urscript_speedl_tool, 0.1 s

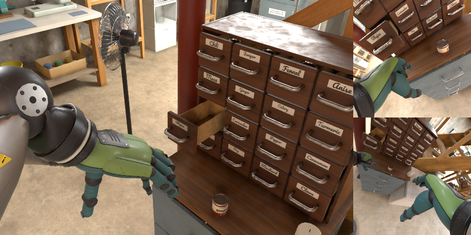R -72 355 321, 0 100 0, 88 0 47, 96, tips 15 -12 123, 21 106 124, 4 106 125, -13 107 122, -28 104 102. L -45 650 635, 16 99 -3, -70 9 -71, 43, tips 15 -7 125, 15 -87 126, 6 -44 73, -10 -40 65, -21 -39 59. Camera 720, 0 56 83, 100 0 0

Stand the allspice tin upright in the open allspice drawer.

speedl(in_tool([0.000, 0.000, 0.000, 0.00, 0.00, 0.00]), a=5) # right
rq_move(0) # right
set_thumb([0.000, 0.000, 0.000]) # right
set_index([0.000, 0.000, 0.000]) # right
set_middle([0.000, 0.000, 0.000]) # right
set_ring([0.000, 0.000, 0.000]) # right
set_little([0.000, 0.000, 0.000]) # right
speedl(in_tool([0.220, -0.055, 0.013, -0.09, -0.17, -0.60]), a=5) # left
rq_move(155) # left
set_thumb([-0.010, 0.157, -0.006]) # left
set_index([-0.010, -0.151, -0.008]) # left
set_middle([0.000, -0.002, 0.045]) # left
set_ring([0.000, 0.008, 0.035]) # left
set_little([0.000, -0.003, 0.034]) # left
